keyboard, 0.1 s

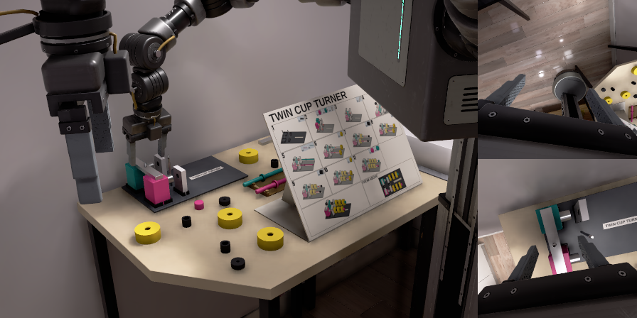R -256 550 1231, -15 97 20, 80 0 60, 72. L -156 229 498, 0 100 0, -12 0 99, 110. Camera 668, -2 42 91, 100 4 0

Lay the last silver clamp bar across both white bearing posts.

R> d17 f1 w17 e4 l1 z12
